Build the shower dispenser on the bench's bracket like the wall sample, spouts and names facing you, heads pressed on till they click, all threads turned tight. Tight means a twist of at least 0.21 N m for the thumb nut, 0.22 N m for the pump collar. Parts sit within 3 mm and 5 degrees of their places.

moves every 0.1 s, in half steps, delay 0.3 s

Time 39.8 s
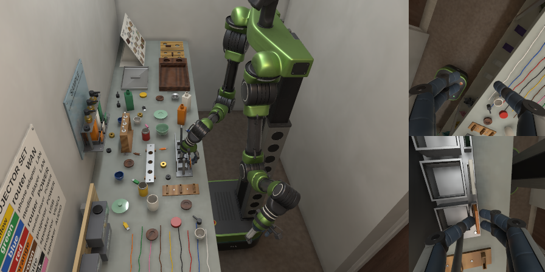C544 R499812517512599500599488510011t500487643i512515646m488515647e547769596 L568770387500600500415500448059t500539645i512462647m488462647e570764466

R499466502t500496502 L470498527500504504500
R502442505500504500500t500503500 L443496551498512508500
R503430515500508500500t500505499 L417494576498520512500t500502500
R504430536502514501500 L397494595498532517500
R501436562502522501500t500503500 L383494608497540523500m500499500
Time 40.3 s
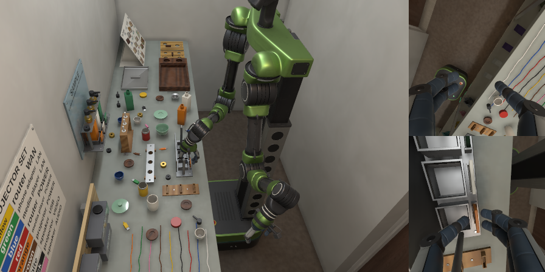C544 R499810517512599500599488510020t500478646i512515647m488515647e546769595 L565770389499600500414499449067t500543645i512459647m488459647e569765468

R502444594504532502500 L378492614495550527500
R501450625504540502500t500501500 L377492620491558529500
R501454650505546503500 L378490623490564531500
R500460666505550503500 L380490627488568532500
R498466674506554501500 L384488628487572534500
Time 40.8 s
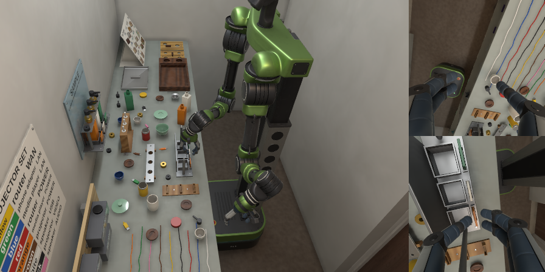C544 R499797527511599499599489497015t500483646i512515647m488515647e549770601 L544769408486599499405486471069t500544645i512458647m488457647e565769484

R496472677506556501500 L386488629484574534500
R494476676507556499500 L388486633481576535500
R493480678507558499500 L392486635477578535500
R493484678508560498500 L397486638475578534500
R493486678508562498500 L404486637472578535500
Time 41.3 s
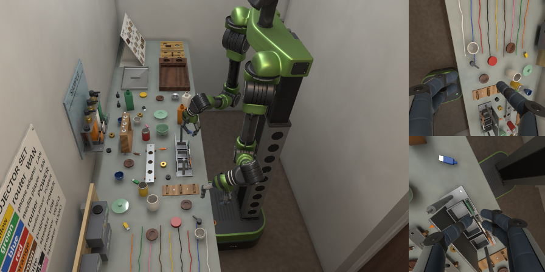C544 R498790559510600498592490462015t500484646i512515647m488515647e560769616 L520767432466594501408467518070t500544645i512458647m488457647e565770500

R493488678509564496500 L410488635470578536500
R496490677509566496500 L416490632467578537500
R499490676509570496500 L421492626465576536500
R505492677512572495500 L428492622462576537500
R512492677514574496500 L432494618461574536500
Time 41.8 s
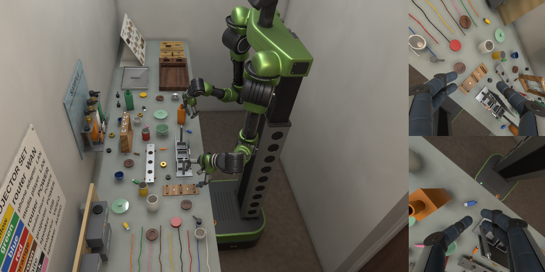C544 R497787594511599497569490428015t500484646i512515647m488515647e573767616 L500765459448585507439458567070t500544645i512458647m488457647e571769511

R523492678514576496500 L439496615456572536500
R536492675514578499500 L444500609454570535500
R551492672513580500500 L452502603452568535500
R568494666514578503500 L456504599449568536500
R586496657514576508500 L461506595447566535500
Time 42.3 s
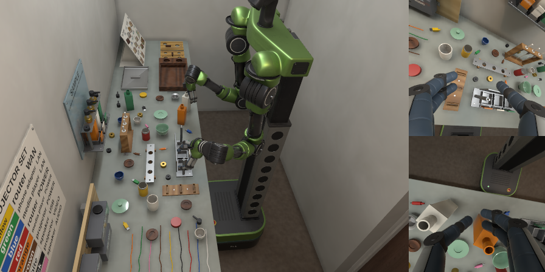C544 R499785632513599497521494402015t500484646i512515647m488515647e572768603 L484763485434573515495475597070t500544645i512458647m488457647e578768510

R600498649513574509500 L467508591445564534500
R613500642512572511500 L472508587444562533500
R617500637512570511500 L476510583441560534500
R621502635510568512500 L480510580439560533500
R623504636509566509500 L484512577437558532500
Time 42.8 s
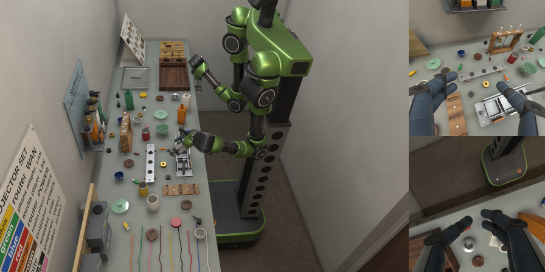C544 R513784659508600498475500403015t500484646i512515647m488515647e564769596 L477764502426564521535510593070t500544645i512458647m488457647e581768504

R623506636505566507500 L485514576437556532500
R619508638503564504500 L487514575436554531500
R615510641501562503500 L491514572436554531500
R609512640500556500500 L494514571435552529500
R601512638498550499500 L495514570433552528500
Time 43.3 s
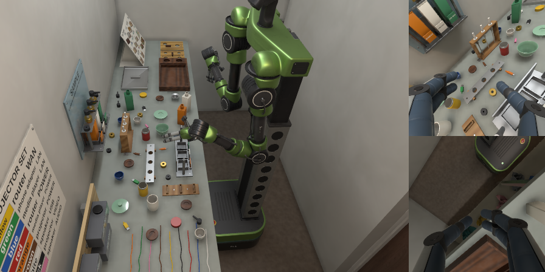C544 R538785688499600500431500427015t500484646i512515647m488515647e553770604 L472767519421556526560558555070t500544645i512458647m488457647e580769498

R581510611499536497500 L497510557444542524500
R552504573501522498500 L499506536462528516500
R527502535 L500502516
hold
hold
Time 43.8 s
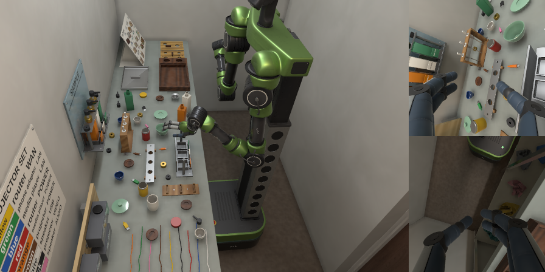C544 R555788710499600499413499451015t500484646i512515647m488515647e550768626 L471769531420553529558581510070t500544645i512458647m488457647e577769494

hold
hold
hold
hold
R502498496 L503500495
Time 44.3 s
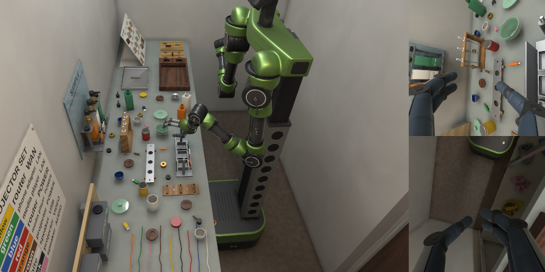C544 R557788713499600500412500453015t500484646i512515647m488515647e550768627 L471770532420553529556583503070t500544645i512458647m488457647e577769493

R500498496
hold
L502500496
hold
hold
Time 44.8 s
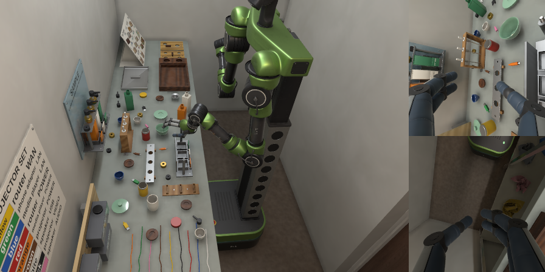C544 R557788713500600500412500453015t500484646i512515647m488515647e550768627 L471770532420553529556583503070t500544645i512458647m488457647e577769493

R513502514500504500500 L501504519480516508500
R522502527500506500500 L501508541458530516500
R522502530 L500512559440544523500
L503512567433548523500
L504510568431550522500
L506510569430550521500
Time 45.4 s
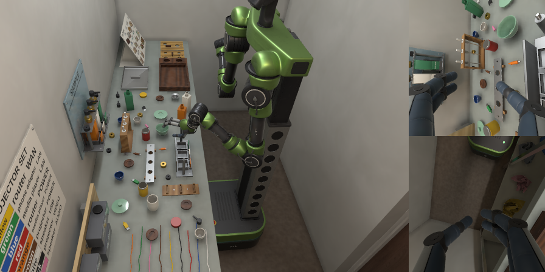C544 R558788715500600500411500455015t500484646i512515647m488515647e550767630 L471771535420553530552585488070t500544645i512458647m488457647e575769493

L508508570429552519500
L510506571428552516500
L511504574430554512500
L511502576431554511500
L512500579431556506500
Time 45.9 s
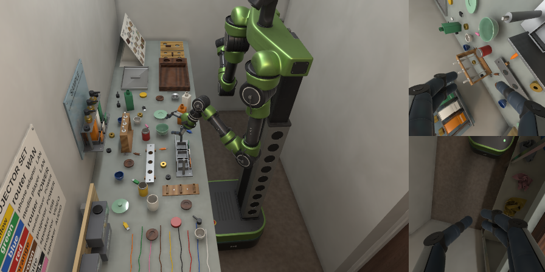C544 R559788717500600500411500455015t500484646i512515647m488515647e550767631 L472773549423556531526572436070t500544645i512458647m488457647e567770495

L514498580432558504500
L515496583434560501500
L516494585436562497500
L516492588437562496500
L517492591438564492500
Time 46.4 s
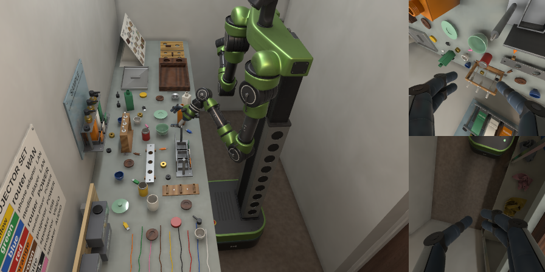C544 R559788717500600500411500455015t500484646i512515647m488515647e550767631 L474774566433567530487530405070t500544645i512458647m488457647e560770504

L519490596440566489500
L520490599444568486500
L521488602447572485500
L520488603449572484500
L519488608453574482500
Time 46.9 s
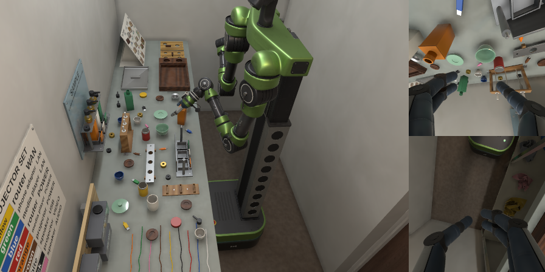C544 R559788717500600500411500455015t500484646i512515647m488515647e550767630 L478773585449582525447493415070t500544645i512458647m488457647e553767519

L521488613457576479500
L521488618459578478500
L522488620464578478500
L521490622467580478500
L522492625470582475500
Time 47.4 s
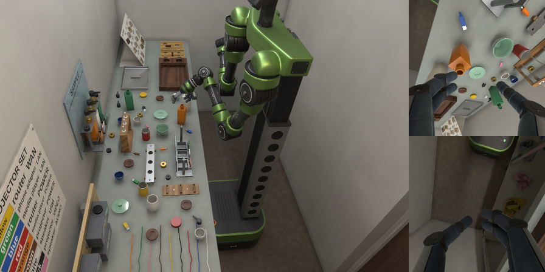C544 R559788717500600500411500455015t500484646i512515647m488515647e550767630 L481771604469594516415480452070t500544645i512458647m488457647e547760535

L520498624475582475500
L521502622477582474500
L517512609484576475500
L515522590487566477500
L512538558493548483500
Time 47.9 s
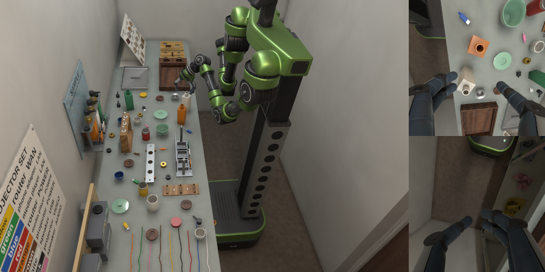C544 R559788717500600500411500455015t500484646i512515647m488515647e550767630 L486771629491599505401490508070t500544645i512458647m488457647e540748553

L508550532498532487500
L505558512
L504556502
L503542499
L501524498
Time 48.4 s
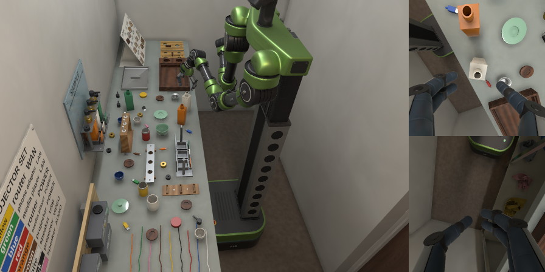C544 R559788717500600500411500455015t500484646i512515647m488515647e550767630 L488778644504600497411505545070t500544645i512458647m488457647e537740560

hold
hold
hold
hold
hold
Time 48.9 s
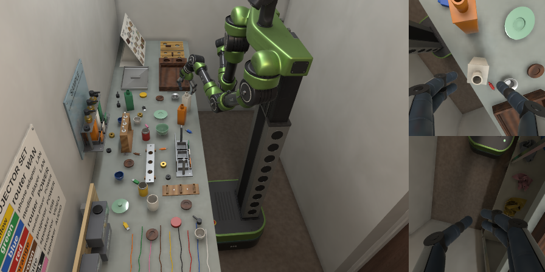C544 R559788717500600500411500455015t500484646i512515647m488515647e550767630 L488784644505600498411505546070t500544645i512458647m488457647e537741559

hold
R504498497
L504498497
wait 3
L502518496
L502538496
L503556495
L502560496
L502554496
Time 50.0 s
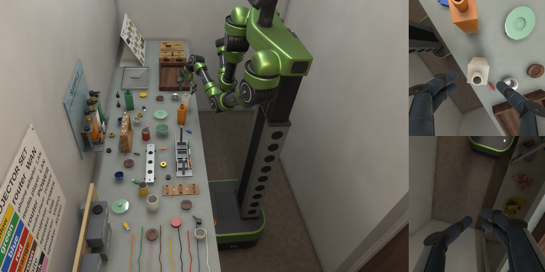C544 R560788717500600500411500455015t500484646i512515647m488515647e550767630 L489785644505600498411505545070t500544645i512458647m488457647e537742559

L502542496
hold
hold
L503502499
Lt500496500i500504500m500504500
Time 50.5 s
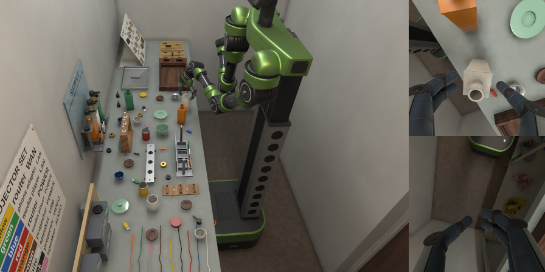C544 R560788717500600500411500455015t500484646i512515647m488515647e550767630 L489796643505600497411506545070t500544645i512458647m488457647e537743558

Lt500488500i500512500m500512500
Lt500488500i500512500m500512500
Lt500488500i500512500m500512500
Lt500495499i500504499m500504499
Lt500485496i500512497m500511497
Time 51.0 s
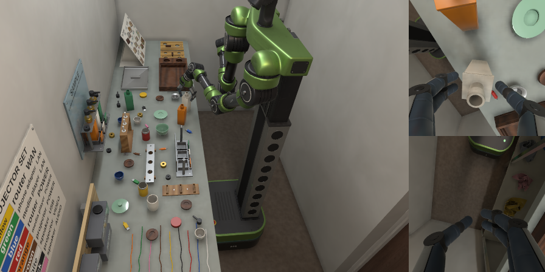C544 R560788717500600500411500455015t500484646i512515647m488515647e550767630 L489796643505600498411505545052t500535646i512466647m488466647e537743558

Lt500473490i500521494m500520494
Lt500467486i500526492m500526492
Lt500469487m500525492
Li500527492m500527492
Lt500470488i500527491
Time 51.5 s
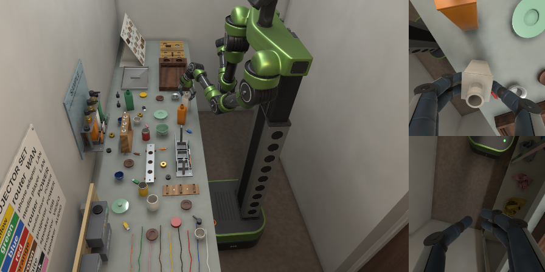C544 R560788717500600500411500455015t500484646i512515647m488515647e550767630 L489796643505600498411505545042t500529644i512470646m488470646e537743558

Lm500526492
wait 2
L501474498
L502446496500498500500
L505410487504496500500
L511386472509492500500t500471489
L512368448512488502500
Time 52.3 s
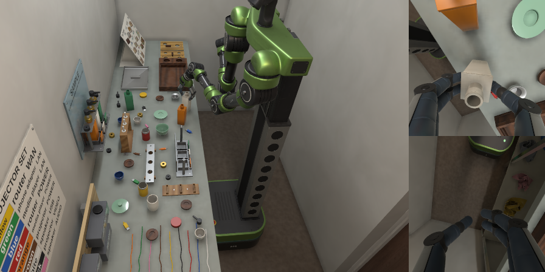C544 R560788717500600500411500455015t500484646i512515647m488515647e550767630 L489794643505600498411505545042t500529644i512470646m488470646e537743558

L514360423514484503500
L508362400513482505500
L503372379512480507500
L498390363508480506500
L495410348504478505500
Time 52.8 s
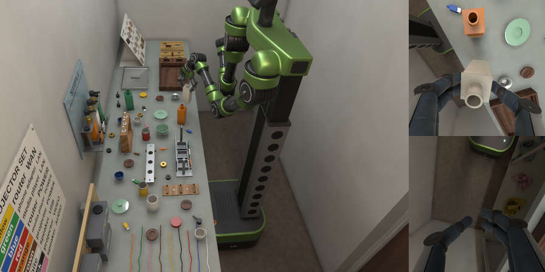C544 R560788717500600500411500455015t500484646i512515647m488515647e550767630 L490767632502600508407499537042t500529644i512470646m488470646e539748552

L495434336500478504500
L494452329499478502500
L497472324496480500500
L496486321494480499500
L498500322492478498500
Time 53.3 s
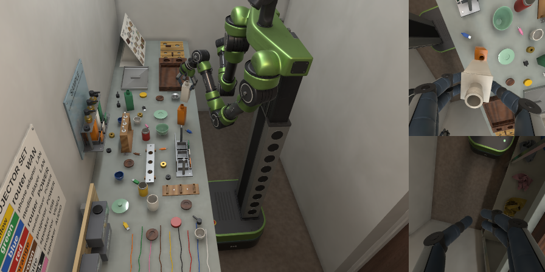C544 R560788717500600500411500455015t500484646i512515647m488515647e550767630 L488752605498599511403495525042t500529644i512470646m488470646e539756540

L498512322492478498500
L499524323492478498500
L498536325493478496500
L501548328490478493500
L503560334490476490500
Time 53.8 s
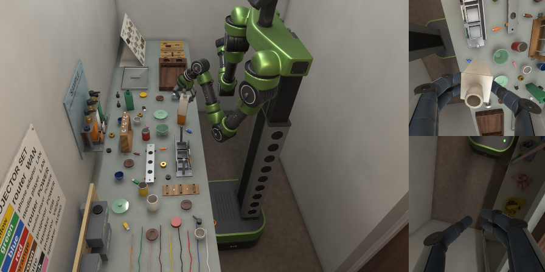C544 R560788717500600500411500455015t500484646i512515647m488515647e550767630 L487752567497600507400497509042t500529644i512470646m488470646e542763523

L505570351490476488500
L506578374491478486500
L507582411493484487500
L505584444494490490500
L503584472497494494500
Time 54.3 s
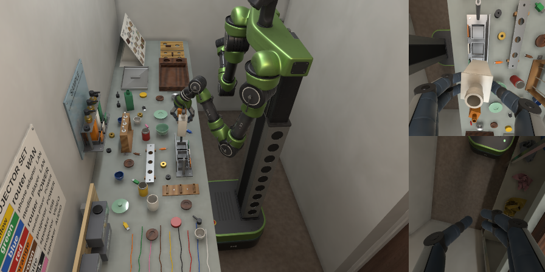C544 R560788717500600500411500455015t500484646i512515647m488515647e550767630 L487765538504600502400504494042t500529644i512470646m488470646e552769505

L503582486
L504574493
L503564495
L502544496
L503526499
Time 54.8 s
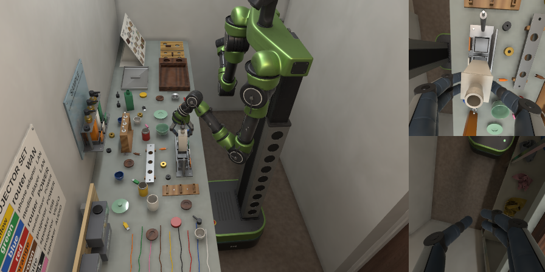C544 R560788717500600500411500455015t500484646i512515647m488515647e550767631 L487780533508600501401508490042t500529644i512470646m488470646e563770498

hold
hold
hold
hold
L502512496
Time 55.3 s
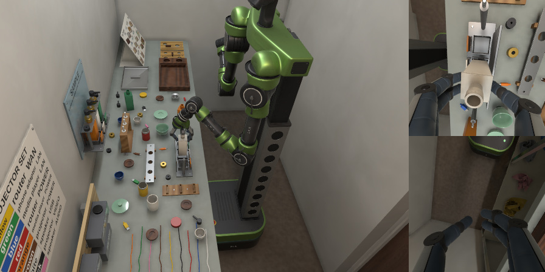C544 R560788717500600500411500455015t500484646i512515647m488515647e550767631 L487786533508600501401508490042t500529644i512470646m488470646e566770496

L502524496502498501500
L501536498
L503540499
L503538499
L503532499
L501522498
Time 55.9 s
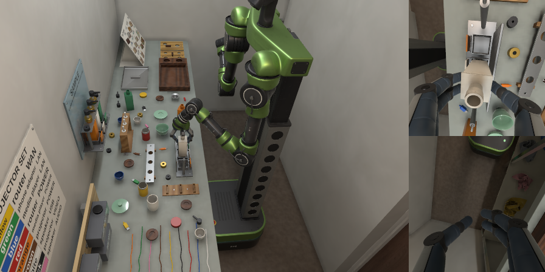C544 R560788717500600500411500455015t500484646i512515647m488515647e550767630 L487789533508600501401508490042t500529644i512470646m488470646e568770495

hold
hold
hold
hold
L504500497t500478493i500521494m500520494
